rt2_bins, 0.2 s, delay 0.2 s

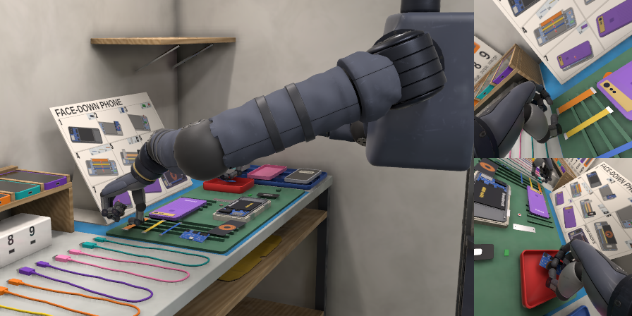R 539 -398 881, 3 4 -100, 68 73 5, 0, tips 18 35 106, 19 54 108, 6 45 63, -10 42 56, -22 42 51. L 646 40 874, 7 -1 -100, -99 13 -7, 11, tips 17 -28 106, 17 -65 108, 6 -44 74, -10 -40 66, -21 -39 59. Base. Camera 54 1215 1291, 27 -94 -20, -96 -27 0

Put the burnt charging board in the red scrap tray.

0 127 128 123 128 128 128 254 128 128 128 128 128 128 128 128 128 128 128 128 128 128 128 128 128 128 128 128 128 226 128 128 128 128 128 128 128 128 128 128 128 128 128 128 128 128 128 128
